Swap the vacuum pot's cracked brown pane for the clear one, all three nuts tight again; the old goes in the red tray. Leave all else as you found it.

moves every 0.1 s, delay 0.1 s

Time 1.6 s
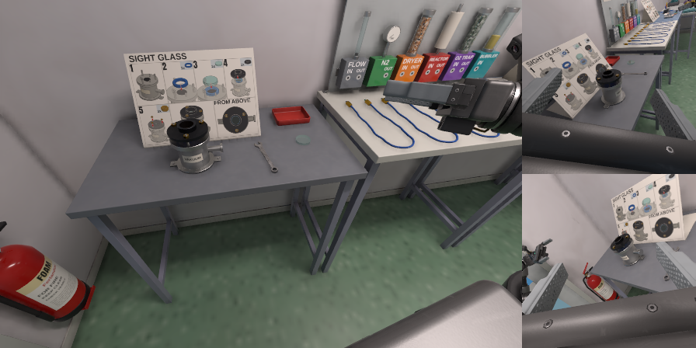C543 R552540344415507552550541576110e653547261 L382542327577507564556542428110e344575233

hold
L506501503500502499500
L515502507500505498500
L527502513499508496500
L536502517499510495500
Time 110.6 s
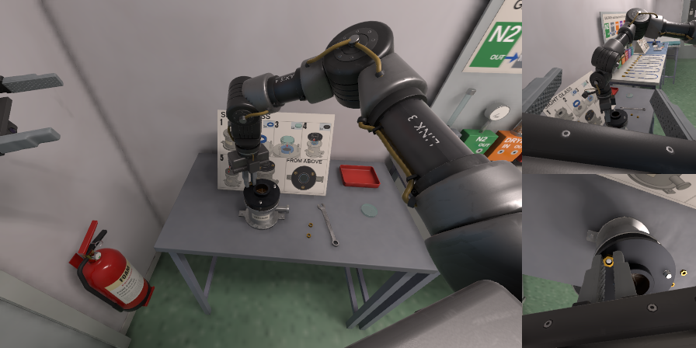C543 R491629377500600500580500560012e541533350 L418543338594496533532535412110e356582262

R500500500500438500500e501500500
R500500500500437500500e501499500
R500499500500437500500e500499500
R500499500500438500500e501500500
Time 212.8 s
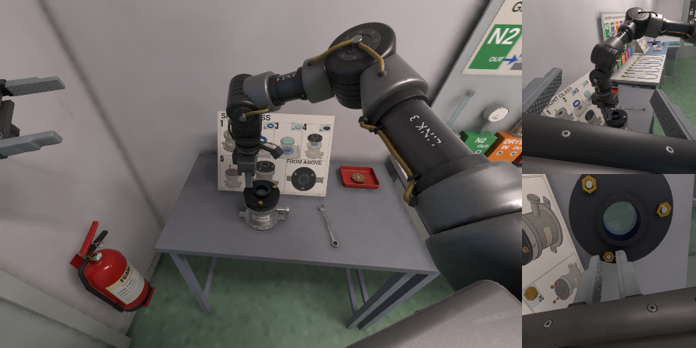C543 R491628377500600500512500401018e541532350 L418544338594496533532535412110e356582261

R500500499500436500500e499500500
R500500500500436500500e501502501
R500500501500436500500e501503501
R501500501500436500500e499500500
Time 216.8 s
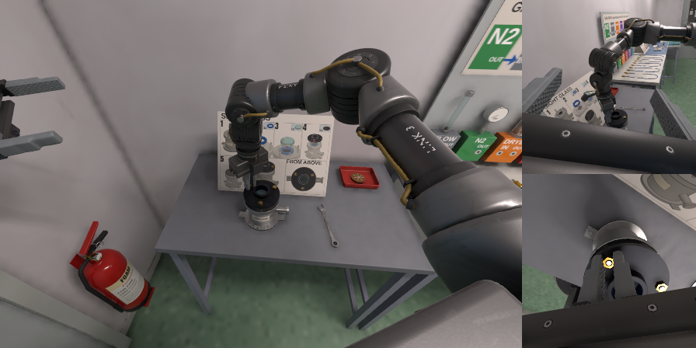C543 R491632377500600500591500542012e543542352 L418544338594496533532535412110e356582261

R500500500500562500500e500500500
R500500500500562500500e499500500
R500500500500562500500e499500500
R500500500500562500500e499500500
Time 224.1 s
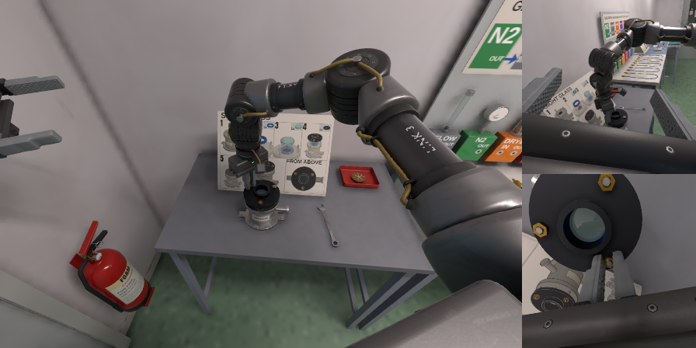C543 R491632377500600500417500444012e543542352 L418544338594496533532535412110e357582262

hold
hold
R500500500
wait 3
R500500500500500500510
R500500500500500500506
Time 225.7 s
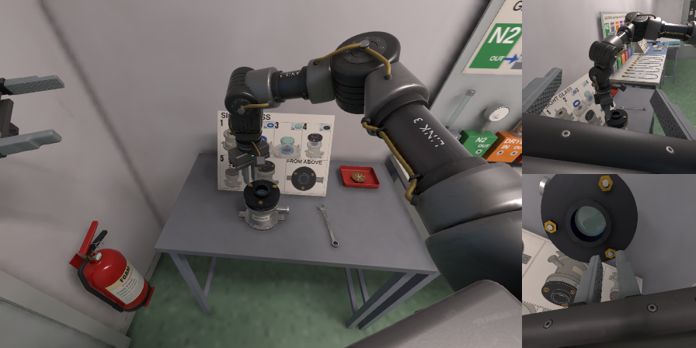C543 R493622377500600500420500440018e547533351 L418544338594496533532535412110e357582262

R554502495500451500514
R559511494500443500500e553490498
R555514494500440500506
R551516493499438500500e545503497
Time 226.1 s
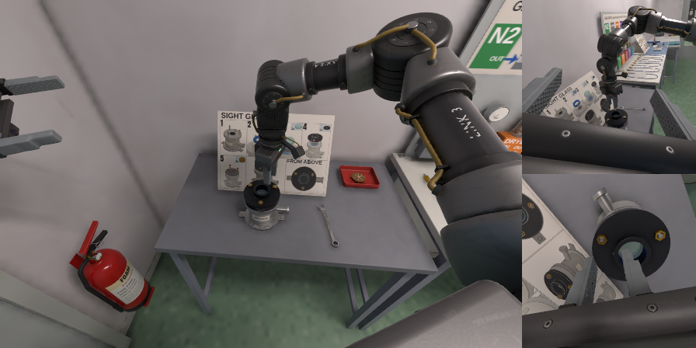C543 R512623375500600501474500403038e566528350 L418544338594496533532535412110e356582261

R547517494499438500507e544510497
R547518495500439499500e543516497
R549519495501438500505e545518494
R551520495500438500500e546519492
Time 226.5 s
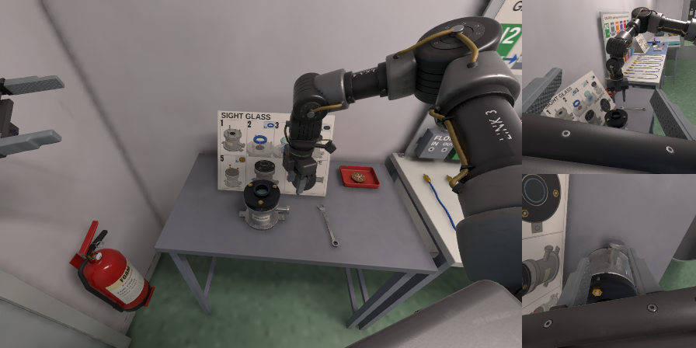C543 R534631372500600500563500422050e584534348 L418544338594496533532535412110e357582261

R551521494500440500500e546520489
R552522494500443500500e544521487
R548521494501451500500e540518485
R538517496500464500500e532516487
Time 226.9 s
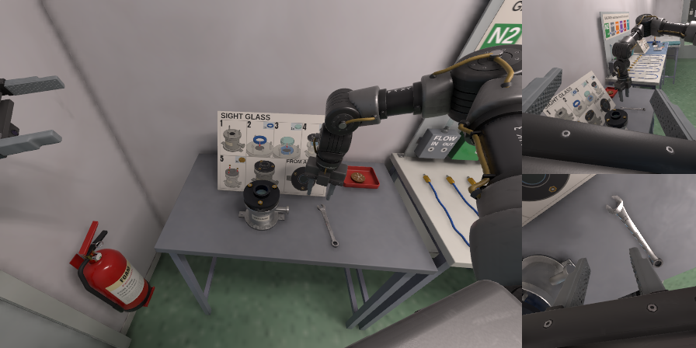C543 R554639370500600500599500487050e601541343 L418544338594496533532535412110e356582262

R525511497500478500500e521514491
R512505499
hold
hold
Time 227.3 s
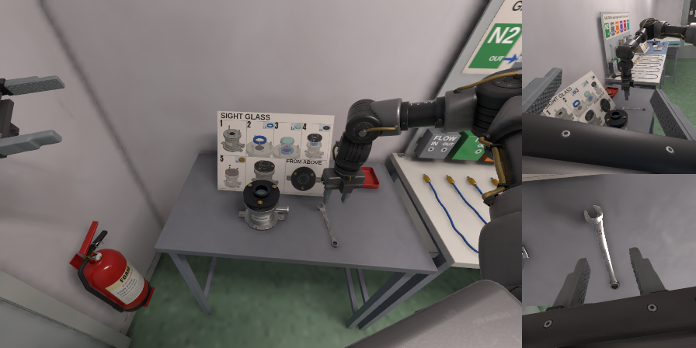C543 R560642369499600500600501507050e607545341 L418544338594496533532535412110e356582261

hold
R497507493500500500494
R495517486500500500480
R493531481
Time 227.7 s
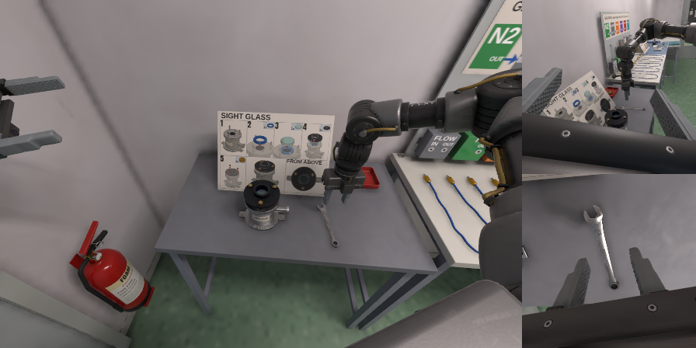C543 R559645367500600500600500507035e607547341 L418544338594496533532535412110e356582262

R493539481500499500500e496531504
R495539486
R498531493
R499521499
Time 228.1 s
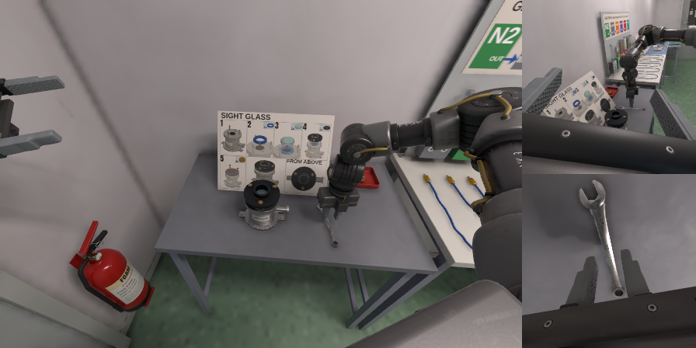C543 R557659361500600499600500507030e605557343 L418544338594496533532535412110e356582261

R500514500
R499508500
hold
hold
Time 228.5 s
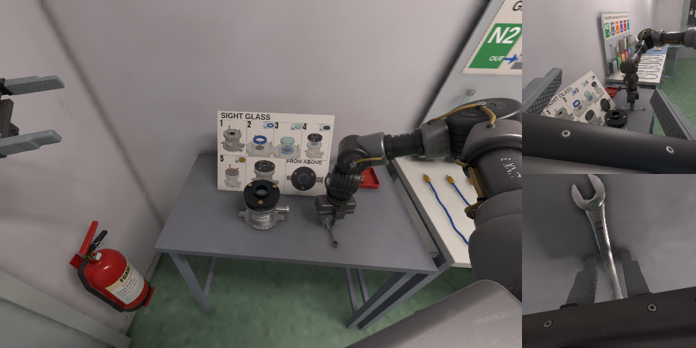C543 R557663361500600500600500507030e605559343 L418544338594496533532535412110e357582262

R500501500500500500500
R500501500500500500470
hold
hold
hold
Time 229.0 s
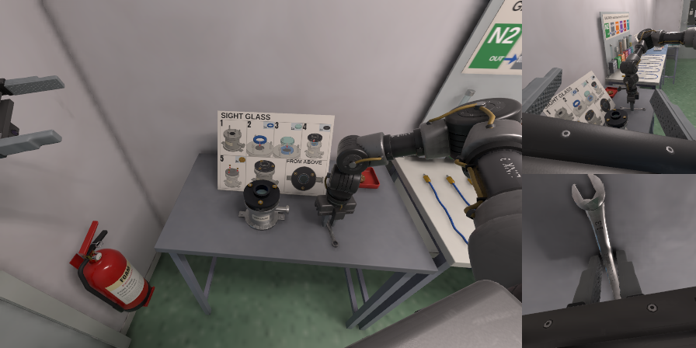C543 R557663361500600500600500507013e604559343 L418544338594496533532535412110e356582262

hold
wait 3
R499491500500495500500
R498479501500487500500
R493464506500474500500
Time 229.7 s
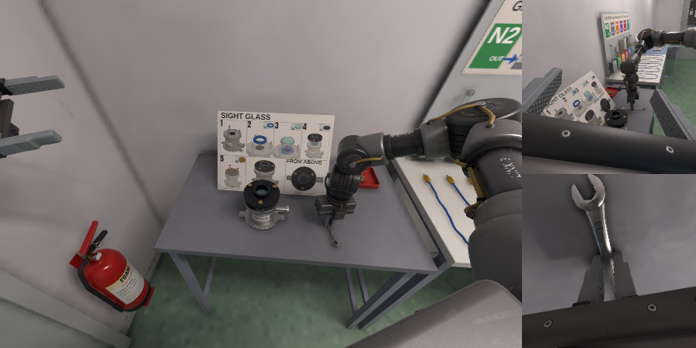C543 R557661361500600500599500512012e605557343 L418544338594496533532535412110e356582261

R488455511500462500500
R483453516500452500500e485467505
R480456519500447500500e481467506
R478460521500445500500e478469506
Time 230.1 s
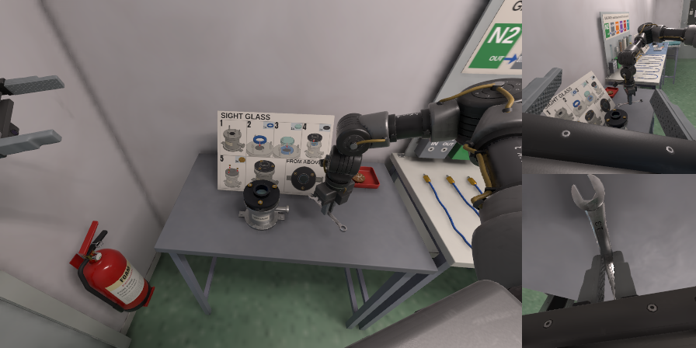C543 R551642367500600500573500568012e601545344 L418544338594496533532535412110e356582262

R477462523500445500500
R475464525500445500500
R473466526500445500500
R469469529500447500500
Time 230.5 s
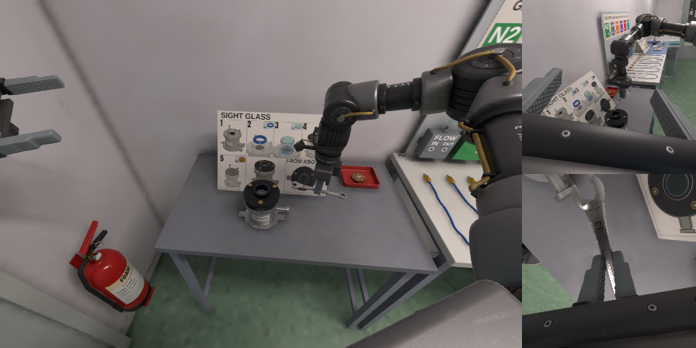C543 R542628377500600500507500600012e589535347 L418544338594496533532535412110e356582262

R468475531501452500500
R473491525501464500500
R482509517501477500500e473501506
R493520508500490500500
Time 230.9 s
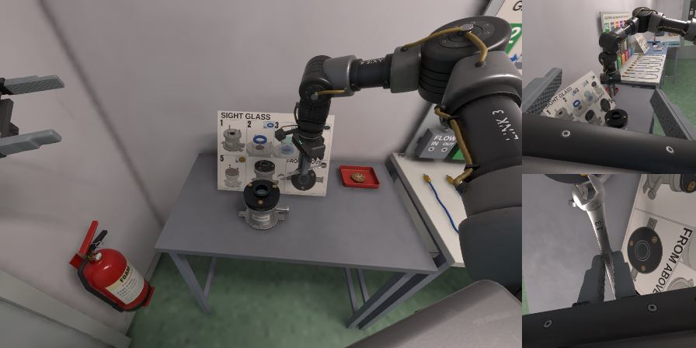C543 R532623386500600500459500591012e576531350 L418544338594496533532535412110e357582262

R499521503500496500500
R501517500
R500513499
Re502509502
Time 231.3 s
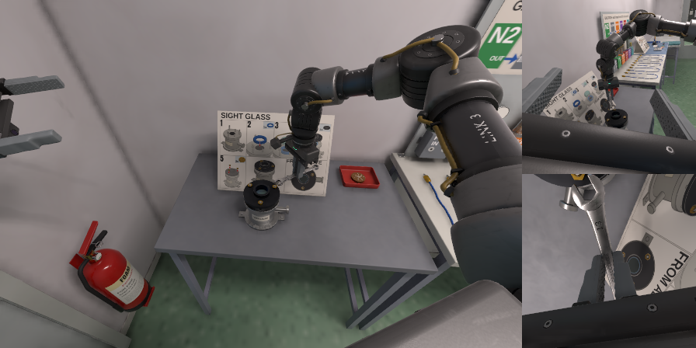C543 R531631387500600500454500589012e573535351 L418544338594496533532535412110e356582261

hold
hold
hold
hold
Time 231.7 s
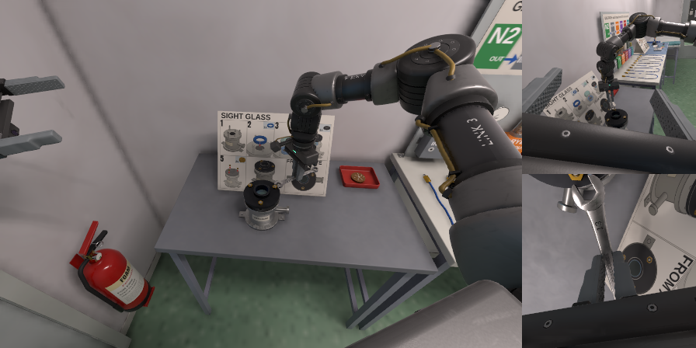C543 R531632387500600500454500589012e574537351 L418544338594496533532535412110e356582261

hold
R499498499
hold
hold
R499499499
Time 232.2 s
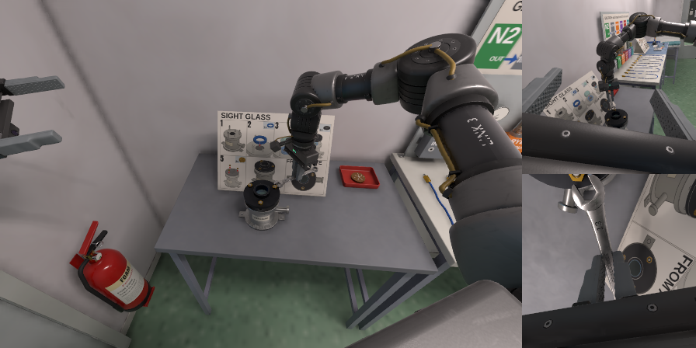C543 R531631387500600500454500589012e574537351 L418544338594496533532535412110e356582261

R498500498
R497500497
R496500496
R496499496
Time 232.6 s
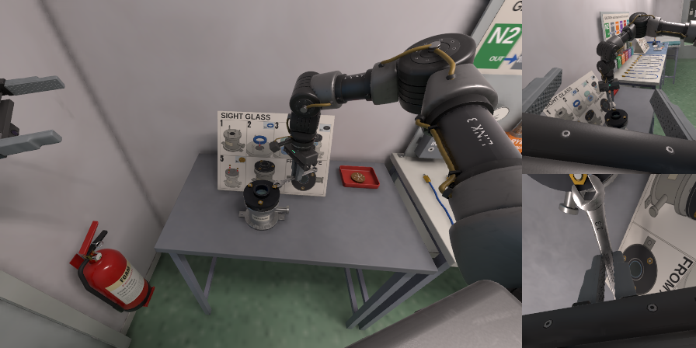C543 R529631386500600500454500589012e574537351 L418544338594496533532535412110e356582261

R496499496
R497499497
R497500497
R497500497
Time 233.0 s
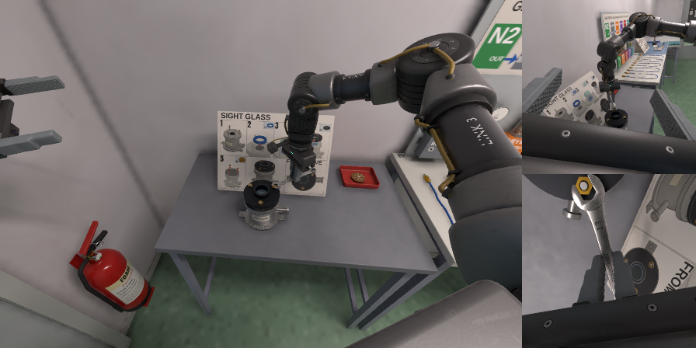C543 R528631385500600500454500589012e573536351 L418544338594496533532535412110e356582261

hold
hold
hold
R502499495500508500500
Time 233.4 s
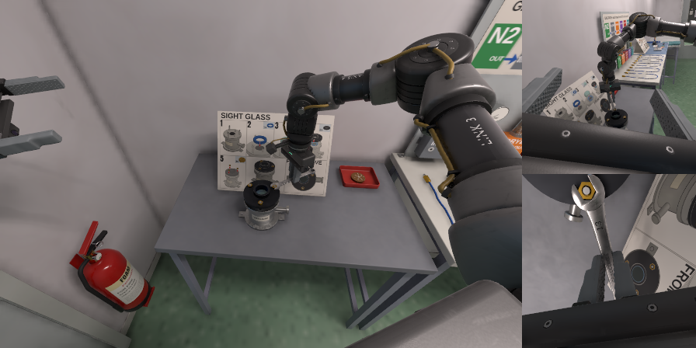C543 R528631384500600500455500589012e573536351 L418544338594496533532535412110e356582261

R504499489500517500500
R505500486500522501500
R504500486500522501500
R503499486499521500500
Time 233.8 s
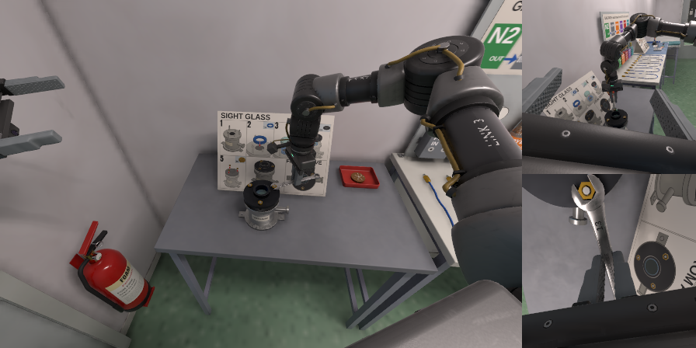C543 R529631380499600501478499598012e578538351 L418544338594496533532535412110e356582262

R502499486499521500500
R501499485499522500500
R500500485499522501500
R499499485499522500500e504500499
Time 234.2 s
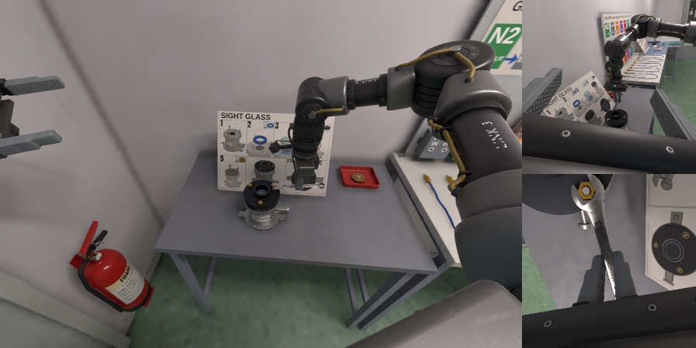C543 R530631375500600501507499600012e581539350 L418544338594496533532535412110e356582261

R497499485499522500500e503499499
R496499485499522500500
R495499486499522501500
R494499486499522501500
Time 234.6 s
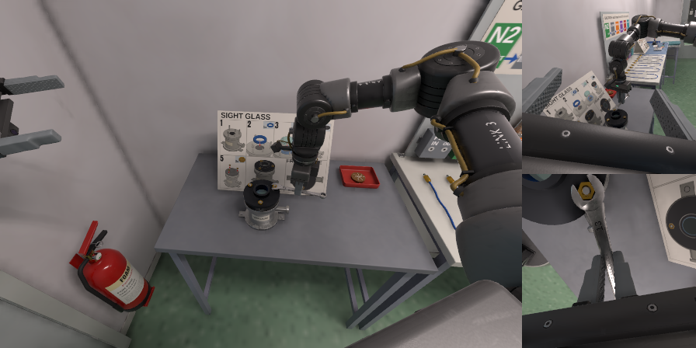C543 R529631369500600501535499594012e582539350 L418544338594496533532535412110e356582262

R493499486499523501500
R492499486499523501500
R491499487499522501500
R490499488499522501500e492492500
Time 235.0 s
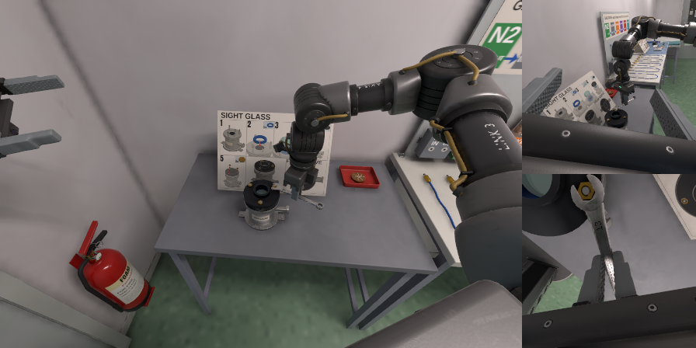C543 R527631364500600501561499579012e581540350 L418544338594496533532535412110e356582261

R489500488500523501500e489489500
R488499489500523500500
R488499490499522500500
R490499493499517501500
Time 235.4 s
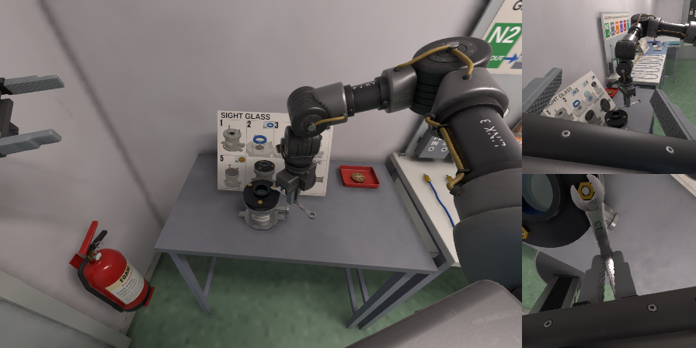C543 R523631360500600501581499559012e577537351 L418544338594496533532535412110e356582262

R493499495499511501500
R494499497500508501500
R495499497500507501500
R495499497500507501500
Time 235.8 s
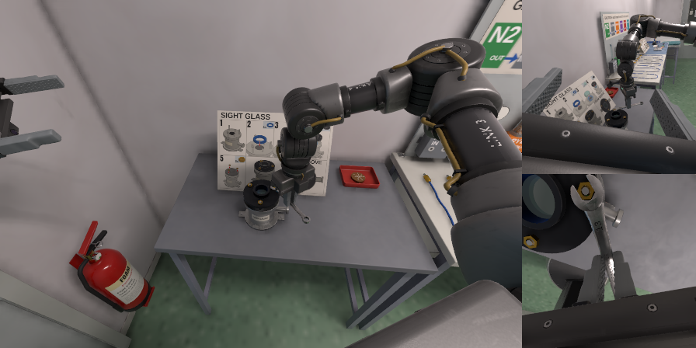C543 R521631359500600501587499550012e576538351 L418544338594496533532535412110e356582261

R495499498500506501500
R495499498500506501500
R495499498500506501500
R495499498500506501500
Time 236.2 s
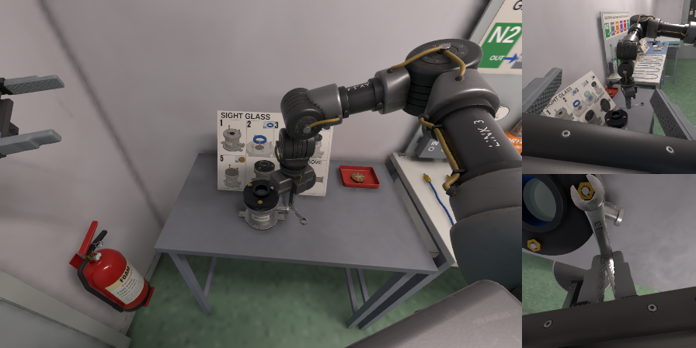C543 R520631359500600501589499545012e575538351 L418544338594496533532535412110e356582261

R495499498500506501500
R495499498500506501500
R495499498500506501500
R495499498500506501500
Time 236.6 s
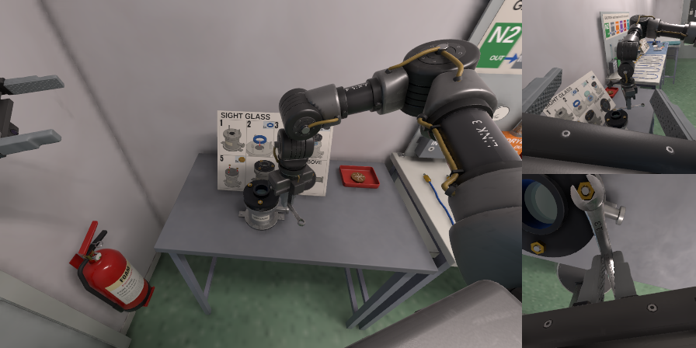C543 R519631358500600501592499540012e574538351 L418544338594496533532535412110e356582261

R495499498500506501500
R495499498500506501500
R495499498500506501500
R495499498500506501500
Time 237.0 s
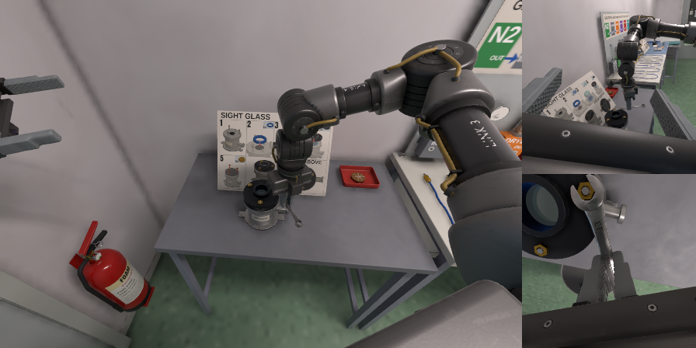C543 R518631358500600501594500535012e574538351 L418544338594496533532535412110e356582261

R495499498500506501500
R495499498500506501500
R495499499500506501500
R495499499499506501500
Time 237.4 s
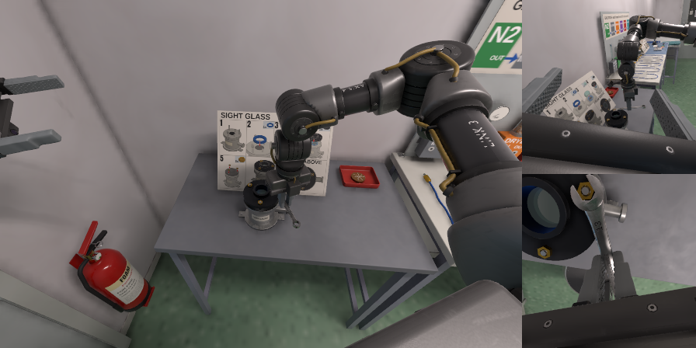C543 R517631357500600501595500530012e573539352 L418544338594496533532535412110e356582261

R494499498500507501500
R494499499500507501500
R495499499500506500500
R495499499500506501500
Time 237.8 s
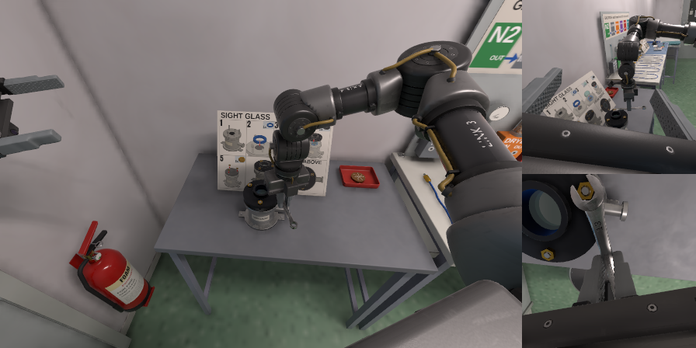C543 R517631357500600501597500526012e572539352 L418544338594496533532535412110e356582261

R494499499500507501500
R494499499500507501500
R500499500500499500500
hold
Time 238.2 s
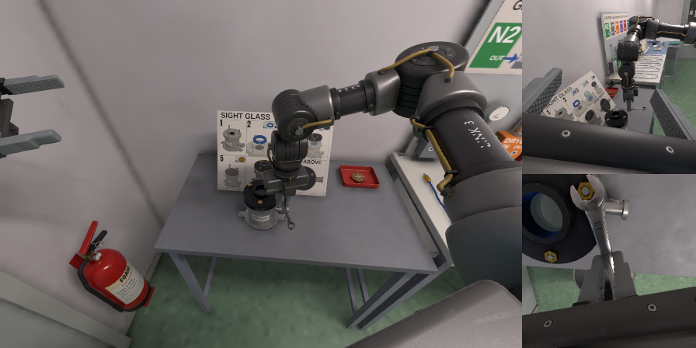C543 R516631357500600501597500522012e572539352 L418544338594496533532535412110e356582261

hold
R500500500
hold
R500500500500499500500
R502500501500496501500
R503500501500494501500
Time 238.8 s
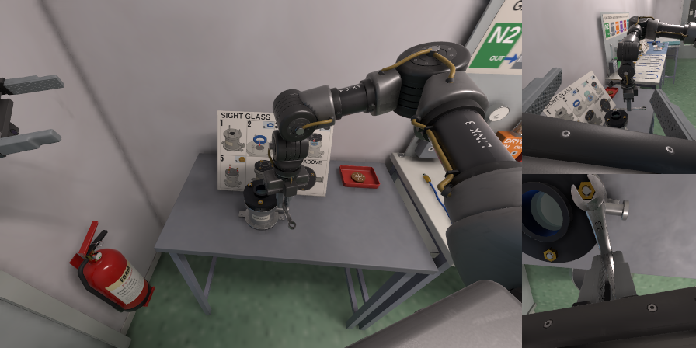C543 R516631357500600501597499525012e573539352 L418544338594496533532535412110e356582262

hold
R501500499
R503499496
R505499493
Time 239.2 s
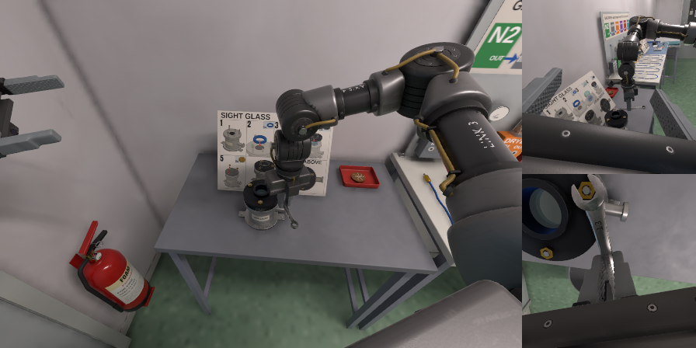C543 R517631357499600501596500529012e574539352 L418544338594496533532535412110e356582261

R506499490
R506500490
R505500492
R503497495
